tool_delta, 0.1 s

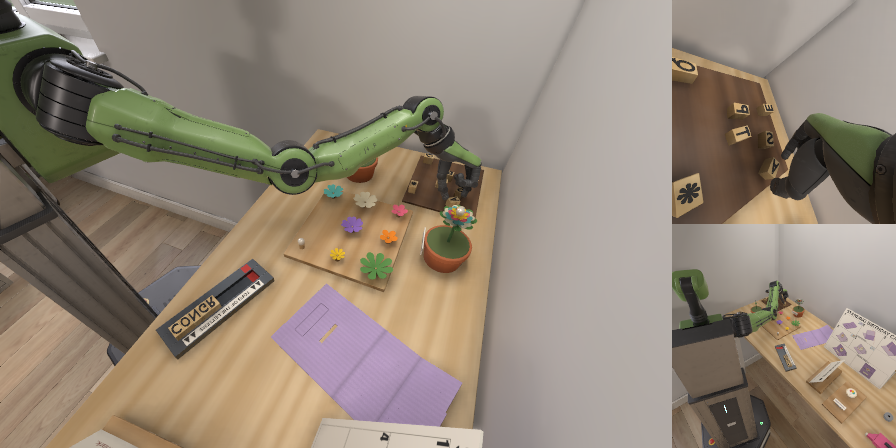R 283 514 567, 6 94 -33, 98 1 19, 18, tips 15 23 124, 15 70 125, 6 43 74, -10 41 66. Base. Camera 565, 0 74 67, 100 1 0

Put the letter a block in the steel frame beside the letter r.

R503502509499500500500t500500500i500500500m500500500r500500499 B500500500
